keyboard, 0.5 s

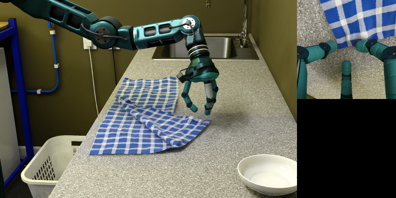R 155 472 1207, 7 100 -1, -25 3 97, 37, tips 0 -27 152, 23 13 152, -23 13 152. Camera 1432, -1 34 94, 100 3 0

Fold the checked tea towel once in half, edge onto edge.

> f9 q19 j3
